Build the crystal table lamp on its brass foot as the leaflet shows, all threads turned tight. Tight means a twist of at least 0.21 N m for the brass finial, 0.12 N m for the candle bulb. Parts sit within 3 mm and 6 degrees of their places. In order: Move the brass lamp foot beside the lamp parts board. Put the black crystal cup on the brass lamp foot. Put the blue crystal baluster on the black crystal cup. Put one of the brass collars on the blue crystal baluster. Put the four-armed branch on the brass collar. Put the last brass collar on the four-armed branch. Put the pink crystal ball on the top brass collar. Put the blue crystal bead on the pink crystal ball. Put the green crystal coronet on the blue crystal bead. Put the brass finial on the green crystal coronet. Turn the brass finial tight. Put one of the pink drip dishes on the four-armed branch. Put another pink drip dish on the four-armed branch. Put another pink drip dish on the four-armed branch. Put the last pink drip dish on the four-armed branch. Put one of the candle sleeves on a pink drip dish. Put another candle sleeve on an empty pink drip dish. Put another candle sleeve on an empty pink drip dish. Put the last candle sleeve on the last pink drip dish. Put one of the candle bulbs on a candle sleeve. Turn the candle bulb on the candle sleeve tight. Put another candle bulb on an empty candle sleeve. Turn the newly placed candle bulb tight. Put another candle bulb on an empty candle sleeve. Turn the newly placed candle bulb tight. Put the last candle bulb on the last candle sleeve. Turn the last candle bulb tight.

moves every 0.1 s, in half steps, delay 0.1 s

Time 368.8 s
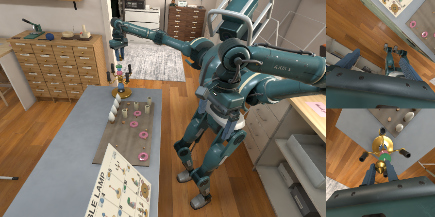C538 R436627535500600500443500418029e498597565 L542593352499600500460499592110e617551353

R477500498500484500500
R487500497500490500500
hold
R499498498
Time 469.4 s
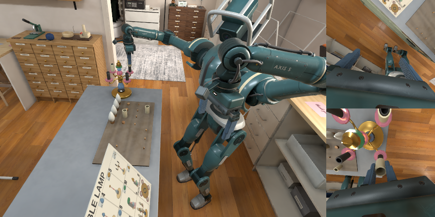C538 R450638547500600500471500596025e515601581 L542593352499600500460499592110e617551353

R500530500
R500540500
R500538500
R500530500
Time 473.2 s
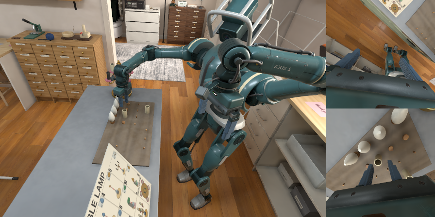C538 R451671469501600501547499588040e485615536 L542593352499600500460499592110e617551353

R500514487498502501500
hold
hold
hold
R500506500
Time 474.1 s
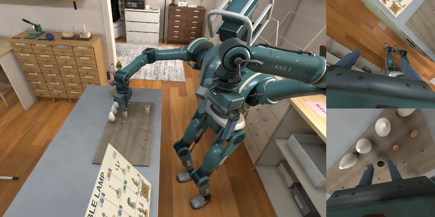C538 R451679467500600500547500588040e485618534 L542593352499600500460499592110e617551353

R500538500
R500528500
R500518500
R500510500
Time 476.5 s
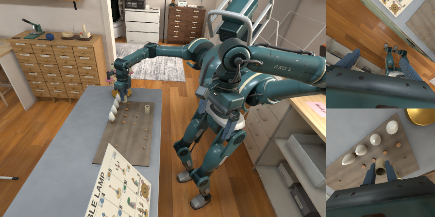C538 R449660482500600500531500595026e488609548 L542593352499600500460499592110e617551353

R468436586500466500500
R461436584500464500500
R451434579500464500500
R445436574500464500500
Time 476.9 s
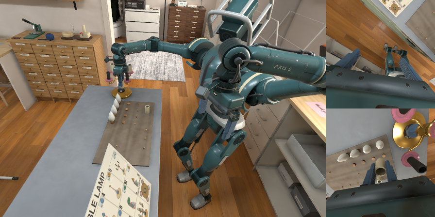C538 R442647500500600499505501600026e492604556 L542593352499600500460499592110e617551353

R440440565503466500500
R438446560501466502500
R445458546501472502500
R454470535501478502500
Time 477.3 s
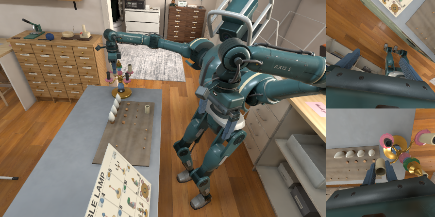C538 R428633515500600499479501598026e490598553 L542593352499600500460499592110e617551353

R468484524501486502500
R477494516501492502500
R488498507500496500500
hold
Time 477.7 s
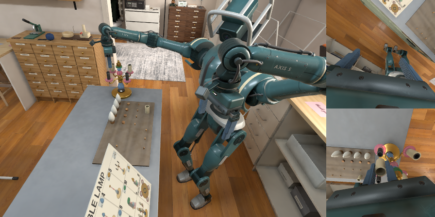C538 R423631519500600500472500596026e488597549 L542593352499600500460499592110e617551353

hold
hold
R494504499
R489510496
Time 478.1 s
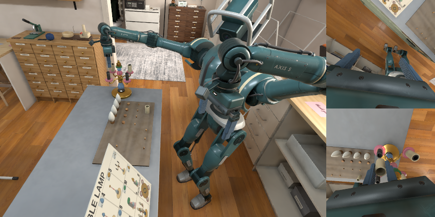C538 R423631519500600500471500596026e488597549 L542593352499600500460499592110e617551353

R484516493
R482520494
R486520496
R494518499
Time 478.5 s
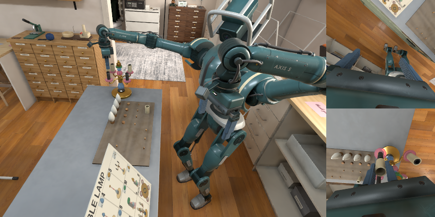C538 R420635518501600500471500596026e487597546 L542593352499600500460499592110e617551353

R499516498
R500512500
R500506500
R500502500
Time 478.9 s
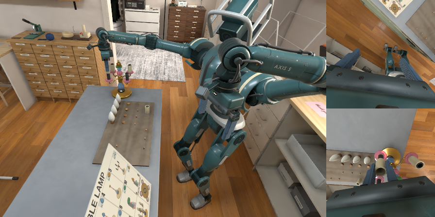C538 R419638518500600500472500596026e487598546 L542593352499600500460499592110e617551353

hold
hold
R500506500
R500516500
R500530500
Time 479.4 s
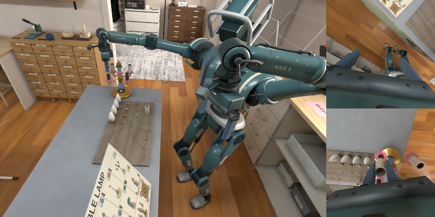C538 R419639517500600500472500596026e487599546 L542593352499600500460499592110e617551353

R500540500
R500538500
R500530500
R500522500
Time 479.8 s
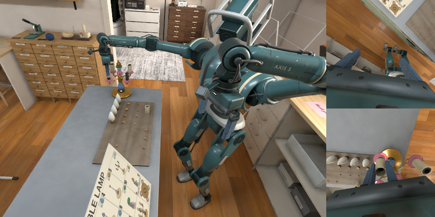C538 R419646518500600500472500596026e487602547 L542593352499600500460499592110e617551353

R500516500
R500510500
hold
hold
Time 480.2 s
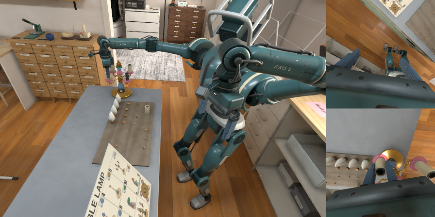C538 R419649518500600500472500596026e488603547 L542593352499600500460499592110e617551353

R500502500500500500511
hold
hold
hold
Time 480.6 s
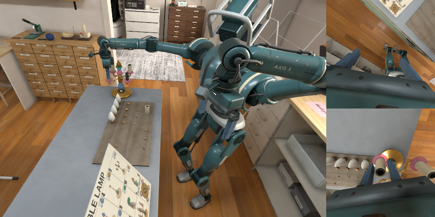C538 R419649518500600500472500596037e488603548 L542593352499600500460499592110e617551353

R500494500
R500488500
R502472499
R502454499
R515448490
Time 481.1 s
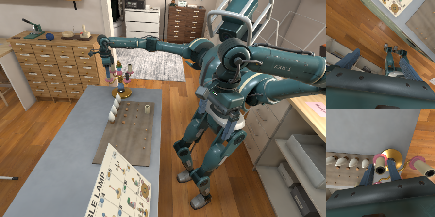C538 R420645518500600500472500596037e487601547 L542593352499600500460499592110e617551353

R541456477500504500500
R564478465500508500500e518494537
R581506456500510500500
R590528449502510499500
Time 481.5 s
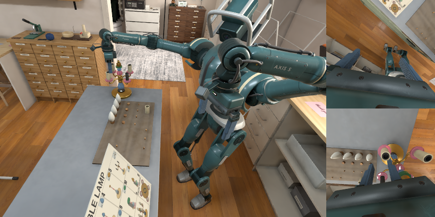C538 R429638512499600500475500597037e491600554 L542593352499600500460499592110e616551353

R589540447500510497500
R589548447499512498500
R588552450499512498500
R586554450499510498503
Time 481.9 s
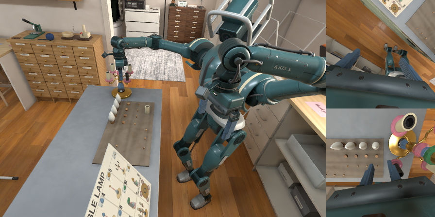C538 R447646501499600500482500598037e494604559 L542593352499600500460499592110e616551353

R586558450499510498500
R584560451500510497500
R583558452502510499500
R580556452500510500500
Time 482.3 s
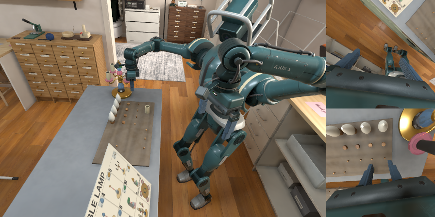C538 R465658491500600500490500599040e494609559 L542593352499600500460499592110e616551353

R577556455499508498500
R566552461499506498500
R553544469499506498500
R539534478500504500500
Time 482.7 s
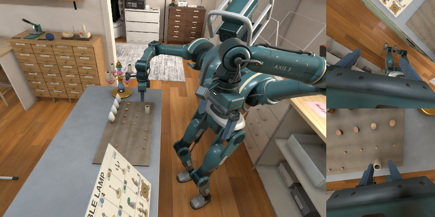C538 R480669482500600500495500600040e493614555 L542593352499600500460499592110e616551353

R524522485500502500500
R514512491e496500493
hold
hold
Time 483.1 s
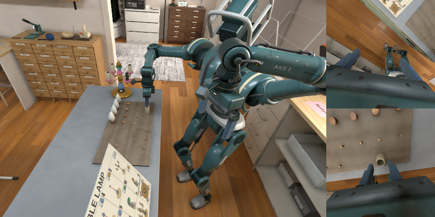C538 R485673479500600500497500600040e492615553 L542593352499600500460499592110e617551353

hold
R500508500
R500516500
R500530500
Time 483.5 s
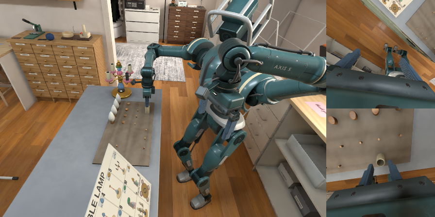C538 R485675479500600500497500600040e492616553 L542593352499600500460499592110e617551353

R499540498
R500542500500502500500
R500536500
R500526500
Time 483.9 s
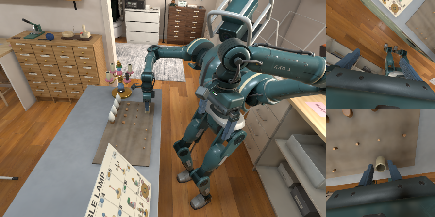C538 R485683479500600500498500600040e493619553 L542593352499600500460499592110e617551353

R500518500
R500508500
hold
hold
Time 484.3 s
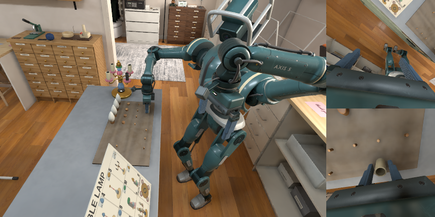C538 R485685479500600500497500600040e493620553 L542593352499600500460499592110e617551353

R500500500500500500460
hold
hold
hold
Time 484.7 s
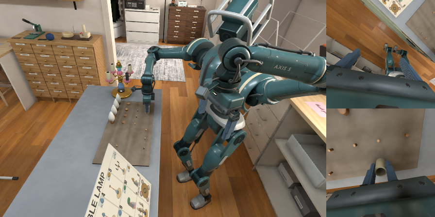C538 R485685479500600500497500600026e493620553 L542593352499600500460499592110e617551353

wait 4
R500492500
R500480500
R500462500
R498446501500498500500
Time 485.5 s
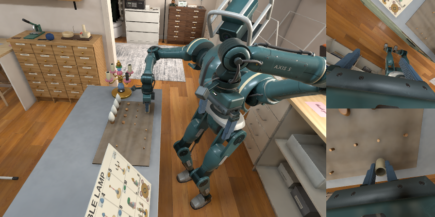C538 R485682479500600500498500600026e493619553 L542593352499600500460499592110e617551353

R495428512500494500500
R488416526500490500500
R479420543500480500500
R469428557500472500500
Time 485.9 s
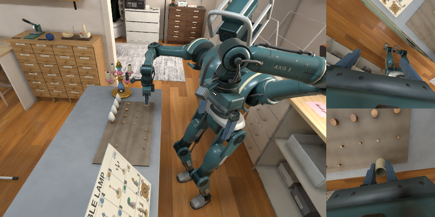C538 R483667483500600500492500600026e494612558 L542593352499600500460499592110e617551353

R461430566500468500500
R457428570502466499500
R452428568502464499500
R448430566500462500500
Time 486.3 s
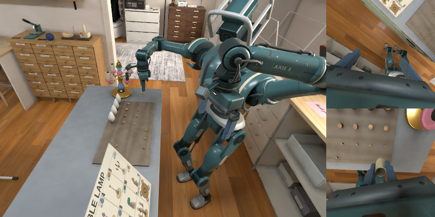C538 R475651496500600500469500595026e500605567 L542593352499600500460499592110e617551353

R446434566501462502500
R441436564501462502500e511478514
R444444557500462500500e505482509
R450456549500464500500e503488500
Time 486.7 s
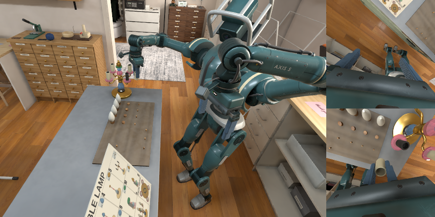C538 R463637510500600500444500583026e503601571 L542593352499600500460499592110e617551353

R456470541501472502500e499494498
R461478535501480502500e496494495
R471488524500486500500e497494497
R480498517500492500500
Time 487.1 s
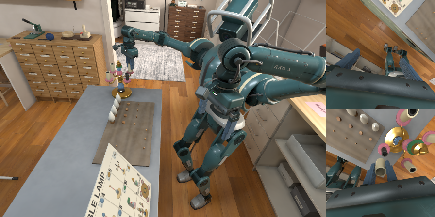C538 R454631519500600500429500571026e503600570 L542593352499600500460499592110e617551353

R489502506501496502500
R497502503
hold
hold
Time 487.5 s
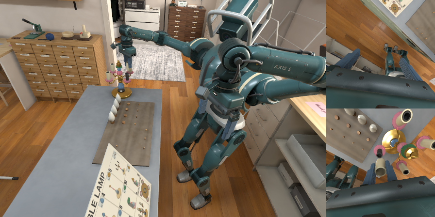C538 R452631520500600500427500569026e503600570 L542593352499600500460499592110e617551353

R496504495
R492508491
R489514486
R487518485
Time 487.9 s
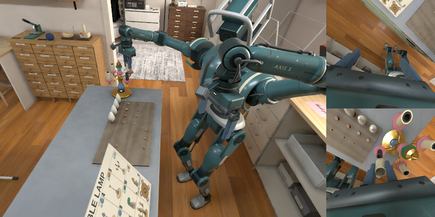C538 R451632519500600500427500569026e502600569 L542593352499600500460499592110e617551353

R491520489
R496518495
R499514498
R500512500
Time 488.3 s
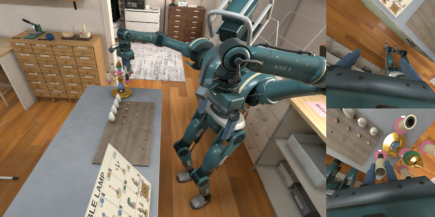C538 R450636517500600500427500569026e501601568 L542593352499600500460499592110e617551353

R500508500
hold
hold
R500506500
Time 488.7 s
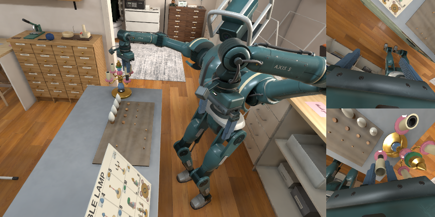C538 R450638517500600500427500569026e501601568 L542593352499600500460499592110e617551353

R500516500
R500530500
R500540500
R500538500
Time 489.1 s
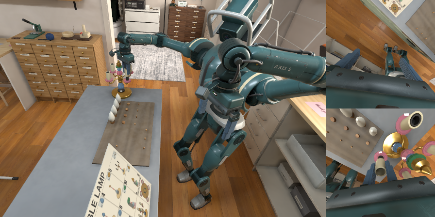C538 R450643517500600500427500569026e502603569 L542593352499600500460499592110e617551353

R500530500
R500522500
R500516500
R500508500
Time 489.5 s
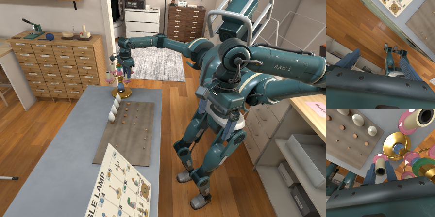C538 R450649517500600500427500569026e502604570 L542593352499600500460499592110e617551353

hold
hold
R500502500500500500511
hold
hold
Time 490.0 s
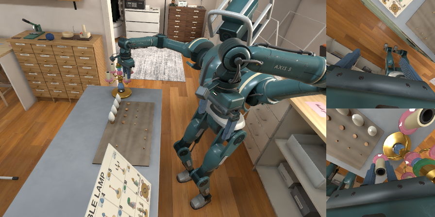C538 R450649517500600500427500569035e502604570 L542593352499600500460499592110e617551353

hold
R500496500
R500488500
R499474498
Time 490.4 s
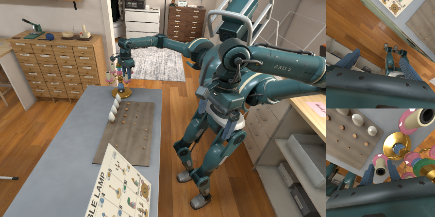C538 R450648517500600500427500569037e502604570 L542593352499600500460499592110e617551353

R497458497
R486464483500496500500
R469490463500488500500
R454520442500480500505
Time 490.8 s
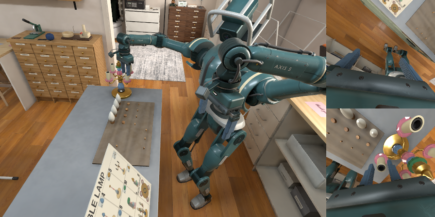C538 R447642513500600500425500566037e498603565 L542593352499600500460500592110e617551353

R450544430500474500500
R456556425500470500505
R463560424500466500500
R471558425500466500500
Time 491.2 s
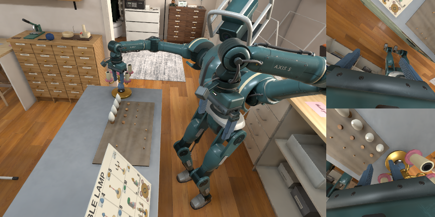C538 R437652498501600500413500549044e489607551 L542593352499600500460500592110e617551353

R482552432500466500500e477512444
R493544441500470503504
R500534453500476503500
R503526466498482501500
